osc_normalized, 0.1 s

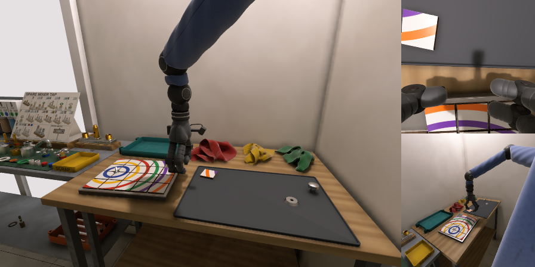R 693 -171 74, 0 0 -100, -94 -34 0, 50, tips 0 -37 161, 15 36 162, -15 36 162. Base. Camera 225 -571 390, 79 54 -29, 56 -83 -1

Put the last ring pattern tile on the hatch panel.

[0.146, -0.057, -0.035, 0.001, -0.009, -0.044, 0.35, 0.000, 0.000, 0.000, 0.000, 0.000, 0.000, 0.000, 0.000, 0.000, 0.000, 0.000, 0.000]
